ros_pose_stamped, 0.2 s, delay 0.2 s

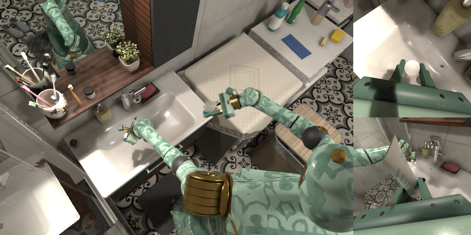R 431 161 1180, -18 85 -50, 98 21 0, 30. L 350 546 941, 8 47 -88, 99 -16 1, 37. Camera -90 317 2157, 43 -2 -90, 10 -99 7
right_pose: {position: {x: 0.4312, y: 0.1613, z: 1.1804}, orientation: {x: -0.545, y: -0.674, z: -0.313, w: 0.389}}
right_gripper: {position: 0.0303}
left_pose: {position: {x: 0.3499, y: 0.5462, z: 0.9409}, orientation: {x: -0.738, y: -0.628, z: -0.192, w: 0.158}}
left_gripper: {position: 0.0365}

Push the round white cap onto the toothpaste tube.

right_pose: {position: {x: 0.4310, y: 0.1612, z: 1.1809}, orientation: {x: -0.545, y: -0.674, z: -0.313, w: 0.389}}
right_gripper: {position: 0.0000}
left_pose: {position: {x: 0.3666, y: 0.5498, z: 1.0173}, orientation: {x: -0.759, y: -0.601, z: -0.199, w: 0.152}}
left_gripper: {position: 0.0287}
